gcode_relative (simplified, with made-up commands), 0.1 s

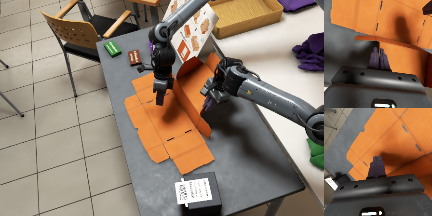R 588 -66 106, 23 20 -95, -31 -91 -26, 0. L 411 13 112, 36 -4 -93, 28 -95 14, 6. Base. Camera 607 711 1052, -2 -62 -79, -98 17 -11

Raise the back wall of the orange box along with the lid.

T1 G91 G1 X0.0 Y0.0 Z0.0 A0.0 B0.0 C0.0 S5.0
T2 G91 G1 X0.0 Y0.0 Z0.0 A0.0 B0.0 C0.0 S30.4
